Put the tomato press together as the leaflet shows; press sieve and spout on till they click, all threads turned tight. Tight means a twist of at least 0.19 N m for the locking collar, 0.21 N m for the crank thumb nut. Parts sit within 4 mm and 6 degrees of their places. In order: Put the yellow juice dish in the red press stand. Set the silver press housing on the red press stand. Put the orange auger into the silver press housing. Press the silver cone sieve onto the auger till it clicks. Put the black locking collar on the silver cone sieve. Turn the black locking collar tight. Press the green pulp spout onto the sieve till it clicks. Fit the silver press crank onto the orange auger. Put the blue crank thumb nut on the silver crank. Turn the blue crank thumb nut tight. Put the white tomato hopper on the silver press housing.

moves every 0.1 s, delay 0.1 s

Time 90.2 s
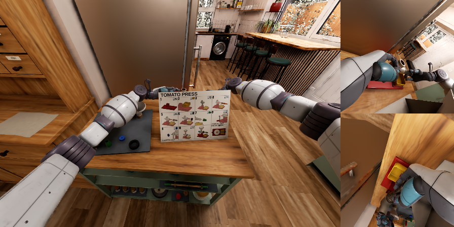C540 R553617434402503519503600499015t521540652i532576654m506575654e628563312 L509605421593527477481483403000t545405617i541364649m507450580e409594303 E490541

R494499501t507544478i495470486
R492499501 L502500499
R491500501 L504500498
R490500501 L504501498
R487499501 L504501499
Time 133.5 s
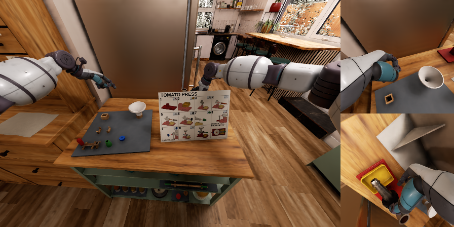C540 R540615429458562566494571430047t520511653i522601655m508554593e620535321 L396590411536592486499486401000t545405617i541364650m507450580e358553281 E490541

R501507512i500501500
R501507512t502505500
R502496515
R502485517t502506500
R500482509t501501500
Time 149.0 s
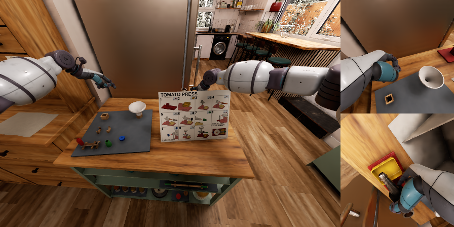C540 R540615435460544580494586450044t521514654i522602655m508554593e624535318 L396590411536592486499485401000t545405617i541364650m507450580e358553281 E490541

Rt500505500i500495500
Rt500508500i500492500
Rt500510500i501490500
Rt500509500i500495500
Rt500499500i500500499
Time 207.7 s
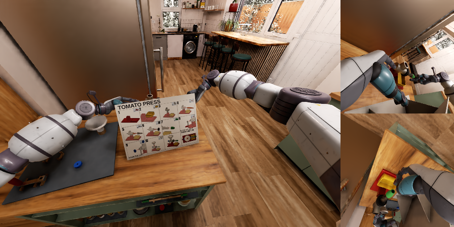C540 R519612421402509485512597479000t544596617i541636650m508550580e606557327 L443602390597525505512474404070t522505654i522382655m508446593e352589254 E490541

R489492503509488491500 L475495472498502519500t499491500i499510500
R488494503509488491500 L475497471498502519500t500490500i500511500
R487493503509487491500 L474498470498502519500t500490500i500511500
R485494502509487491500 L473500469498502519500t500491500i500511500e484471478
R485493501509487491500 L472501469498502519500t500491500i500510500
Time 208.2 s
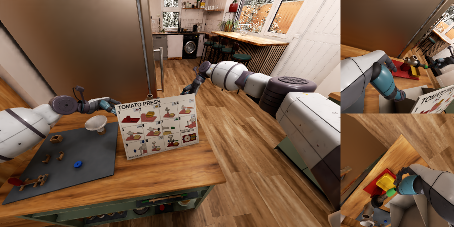C540 R514609422410528465530596500000t544596617i541636650m508550580e595550333 L429601374583556502518476405046t521489654i521399655m508446593e340572243 E490541

R484493501508487491500 L472501468498502519500t500491500i500505500
R483495500508487491500 L472503467498502519500t500491500i500505500
R482494501508487491500 L472504467498502519500t501498499i501505499
R482494500508487491500 L471505467498503518500t501483497i503522496m500500497
R481495499508487491500 L471506467497503518500t500499500i500501500m501500500
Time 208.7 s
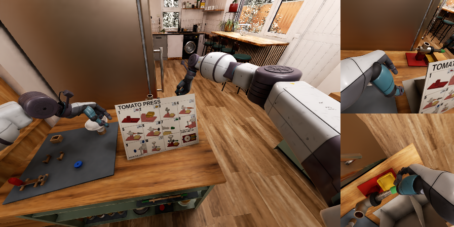C540 R506607422427548451542588524000t544596617i541636650m508550580e583543338 L412604357558581498524481405029t521477653i522410655m508446593e333560230 E490541

R480496499508487491500 L471508466497502519500t499499500m500500501
R480497499508487491500 L472509466498502519500t500504501
R480497499508487491500 L471510466498502519500
R480498499508487491500 L471510466498502519500
R480499499507487491500 L471511467498501519500
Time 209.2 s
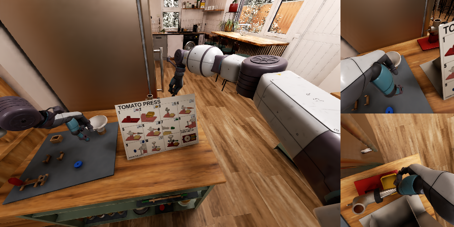C540 R497605422450566444547575547000t544596617i541636650m508550580e571536340 L395609338527596494527486405024t521473653i522411654m508446593e330552215 E490541

R480500499507486490500 L471513468497501518500
R480502498507486490500 L471514468497502518500
R480502499507487490500e475488500 L471514468498502519500
R481503498507487491500 L472515468498501519500
R481503498507486491500 L472515470498501519500
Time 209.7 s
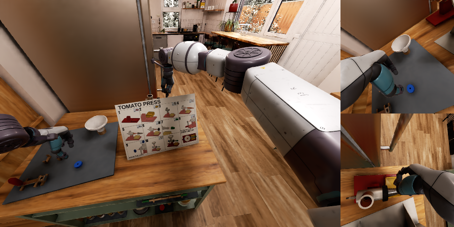C540 R488606421478580444544560567000t544596617i541636650m508550580e557531341 L377616320492599490528493404024t522473653i522411654m508446593e329546202 E490541

R482505499506486490500 L472516471498502519500
R483507499506487490500 L474516473498502518500
R484508499506488491500 L476516475498501517500
R488506499505491493500 L480512480498501514500
R493505500503494495500 L487509486499501510500
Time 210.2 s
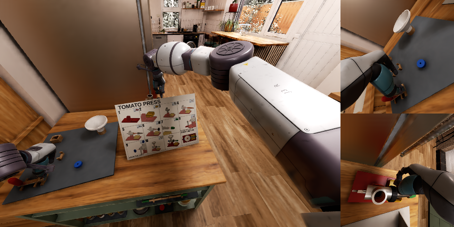C540 R480609421506587451534544583000t544596617i541636650m508550580e544529341 L361624305460591488527499404024t522473653i522411655m508446593e330542193 E490541

R497503500501496497500 L494505493
L498502498499500502500
hold
hold
hold
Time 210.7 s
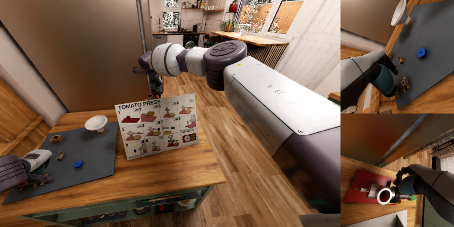C540 R478610421513588454531540586000t544596617i541636650m508550580e541529340 L357626301451586487526500404024t522473653i522411655m508446593e330541191 E490541

hold
hold
L497507498501499500500
L493514497
L491517497500499499500
L491516497
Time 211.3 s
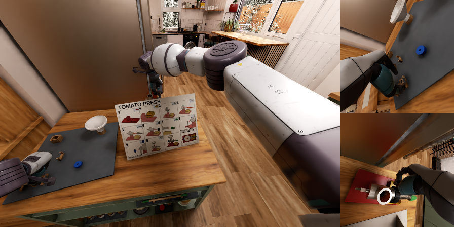C540 R478610421513588454531540586000t544596617i541636650m508550580e541529340 L355630300451586487527501404024t522473653i522411655m508446593e329541191 E490541

L491515497
L493513498
L496507499
hold
L500500500
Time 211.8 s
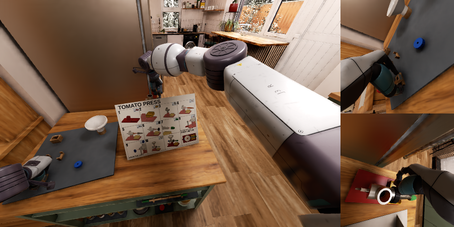C540 R478610421513588454531540586000t544596617i541636650m508550580e541529340 L352636299452587487528501404024t522473653i522411655m508446593e330541191 E490541

hold
Lt500498500i500501500
Lt500494500i501504500
Lt500491500i501508500
Lt500489500i501510500
Lt500489500i501511500
Lt500494500
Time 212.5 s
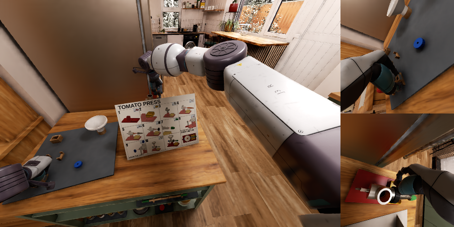C540 R478610421513588454531540586000t544596617i541636650m508550580e541529340 L352636299452587487528501404010t522463653i523419655m508446593e330541191 E490541

Lt501492497i502511497m500500498
Lt502478491i504523491m500501496
Lt503474489i505526489
Lt503470488i505529487m500500496
Lt504467486i506533485m500500496
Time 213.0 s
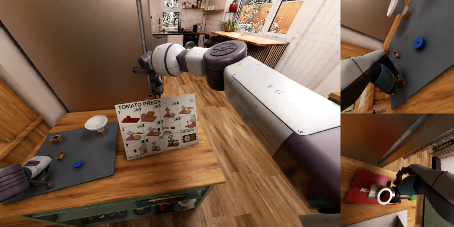C540 R478610421513588454531540586000t544596617i541636650m508550580e541529340 L351636299452587487528501404003t522459652i524423654m508446589e330541191 E490541

Lt504468487m500500496
L501500500500500500500m500500496
L501499500t506461482i508539481m500500496
L501489500t507459480i508541479m500500496
L501477501m500500496
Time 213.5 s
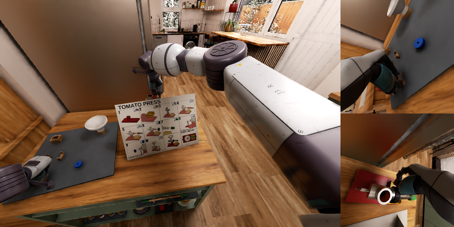C540 R478610421513588454531540586000t544596617i541636650m508550580e541529340 L352636299452587486528501404003t520458652i524424654m509446583e330541191 E490541

L504467506501500497500t506465484i507535483
L509461513501501494500t505471488i505530487m500499497
L513458520501501491500t505472489i505529488
L516457525502501489500t506468487i504533485m500498499
L518458529502501488500t508465484i502537481
